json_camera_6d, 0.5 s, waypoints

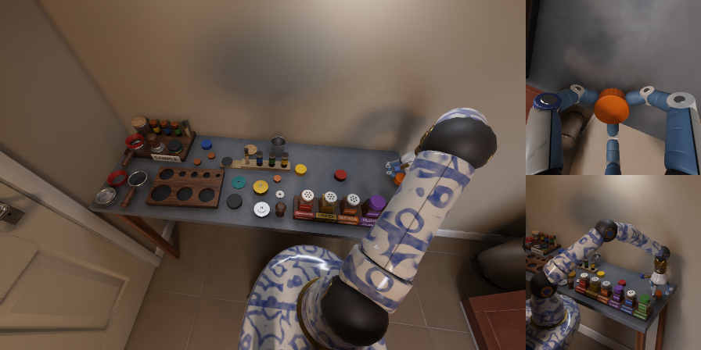R 530 19 820, 0 58 82, 12 -81 57, 40, tips 0 -31 135, 24 13 132, -24 13 132. Base. Camera 1519, 0 -58 -81
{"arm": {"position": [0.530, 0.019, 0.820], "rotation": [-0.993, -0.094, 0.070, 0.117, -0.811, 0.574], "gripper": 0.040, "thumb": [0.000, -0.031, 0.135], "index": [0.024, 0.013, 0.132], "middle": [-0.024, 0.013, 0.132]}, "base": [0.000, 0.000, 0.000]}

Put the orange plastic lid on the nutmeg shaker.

{"arm": {"position": [0.443, -0.006, 0.705], "rotation": [-0.993, -0.094, 0.069, 0.117, -0.810, 0.575], "gripper": 0.026, "thumb": [0.000, -0.027, 0.134], "index": [0.019, 0.010, 0.130], "middle": [-0.019, 0.010, 0.130]}, "base": [0.000, 0.000, 0.000]}
